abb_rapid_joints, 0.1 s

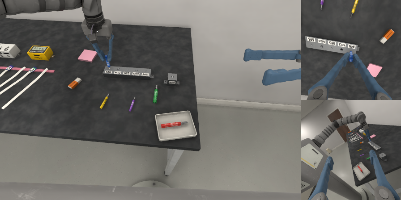R joints 14 38 23 119 -96 116 -57, 387 -248 295, 9 98 -19, 92 -15 -35, 124. L joints 102 30 -116 75 -100 88 -169, 633 213 93, 0 0 -100, 5 100 0, 9. Camera 91 2 565, 56 2 -83, 3 -100 0
T_ROB_R: MoveAbsJ [14.1,38.0,23.5,118.8,-95.8,115.5,-56.7], vmax, fine, tool0;
T_ROB_R: g_MoveTo 124.0;
T_ROB_L: MoveAbsJ [102.4,29.8,-115.9,74.5,-99.5,88.4,-169.0], vmax, fine, tool0;
T_ROB_L: g_MoveTo 9.3;

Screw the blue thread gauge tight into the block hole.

T_ROB_R: MoveAbsJ [14.1,38.0,23.4,118.8,-95.8,115.5,-56.7], vmax, fine, tool0;
T_ROB_L: MoveAbsJ [102.3,29.7,-115.9,74.2,-99.5,88.4,-169.1], vmax, fine, tool0;
T_ROB_L: g_MoveTo 23.4;
